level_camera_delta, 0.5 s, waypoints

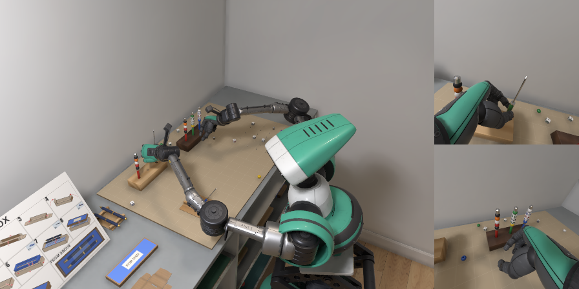R -61 980 1426, -45 88 -16, -34 0 94, 12, tips 15 28 124, 16 65 125, 6 43 74, -10 40 66, -21 39 60. L -263 979 1313, 8 64 76, 100 -1 -10, 0, tips 15 -38 124, 17 -57 126, 6 -45 63, -10 -43 55, -22 -42 51. Base. Camera 1092, 0 58 81, 100 -1 0

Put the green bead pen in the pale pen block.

R500500500500500500501t500500500i500500500m500500500r500500500l501500500 L500526497499500497500t503485495i502516494m500500501r500500500l500500500 B500500500
